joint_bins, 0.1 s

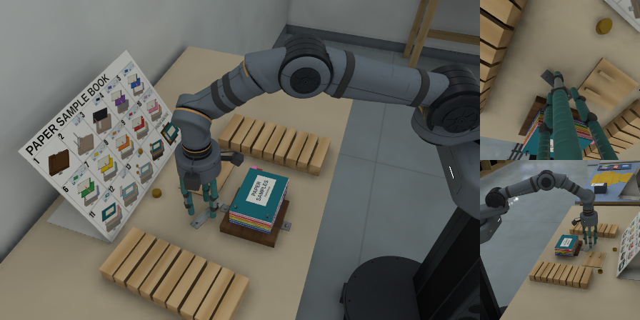R joints -24 19 69 59 -16 61 -70, 690 107 30, 0 0 -100, 85 -53 0, 48. Torso joints 846. Base. Camera 514 709 832, 9 -69 -72, -99 -13 0

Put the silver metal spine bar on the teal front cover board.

128 128 129 128 128 127 128 96 128 128 128 128
